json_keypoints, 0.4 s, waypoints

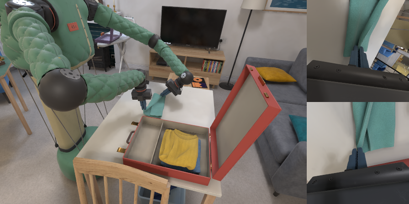R 586 -114 46, 14 2 -99, 99 9 14, 3. L 663 91 30, -71 -7 -70, -69 -6 72, 3. Base. Camera 815 -924 668, -17 81 -57, 97 23 3
{"right": {"points": [569.1, -116.1, 164.6, 574.1, -114.8, 44.2, 597.1, -112.8, 47.4]}, "left": {"points": [748.8, 99.9, 113.4, 655.2, 90.6, 38.0, 670.9, 92.0, 21.8]}, "base": [0.0, 0.0, 0.000]}

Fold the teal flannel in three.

{"right": {"points": [554.8, -119.2, 159.5, 567.7, -117.7, 39.6, 590.8, -115.7, 44.4]}, "left": {"points": [749.7, 101.2, 113.7, 655.8, 92.0, 38.5, 672.0, 93.5, 21.8]}}
